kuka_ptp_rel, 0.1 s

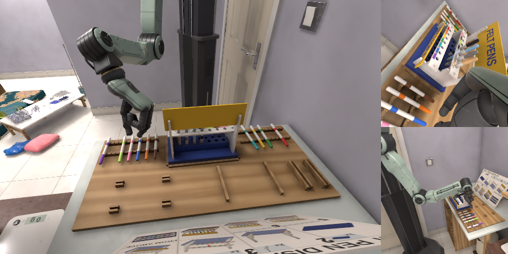R joints -46 16 95 29 -96 -97, 387 441 126, 34 15 -93, -77 61 -19, 3, tips 19 40 149, 21 72 150, 8 52 89, -13 49 80. Torso joints 788. Base. Camera 453 913 489, -39 -68 -62, -86 51 -1

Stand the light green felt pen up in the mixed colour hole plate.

PTP_REL {A1 1.27, A2 2.76, A3 -5.55, A4 1.16, A5 -0.84, A6 -2.32}
GRIP(3.5)
